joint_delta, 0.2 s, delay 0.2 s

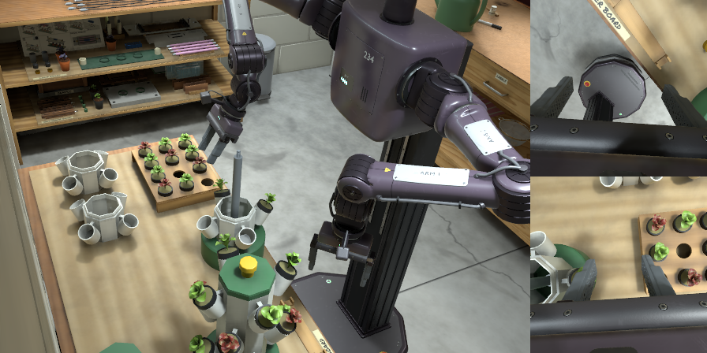R joints 112 43 -126 129 -59 -29 -9, 454 -163 234, 48 -1 -87, -2 -100 0, 55. L joints 95 80 -112 130 -76 -10 3, 324 304 189, 0 0 -100, 69 -72 0, 110. Torso joints 844. Base. Camera 926 982 1138, -39 -68 -62, -89 44 8

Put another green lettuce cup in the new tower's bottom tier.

R355656521422626444226500 L499500499499502498499500 T501 B500500500
